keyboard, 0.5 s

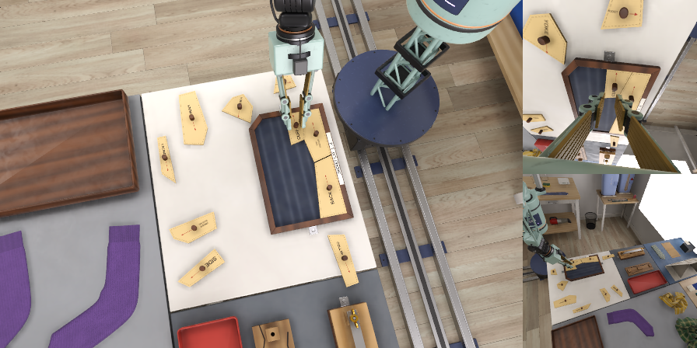R 111 960 432, 8 86 -50, 99 0 16, 26. Base. Camera 1033, 2 96 27, 100 -2 0

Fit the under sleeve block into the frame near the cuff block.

> a77 r7 s82 e2 z4
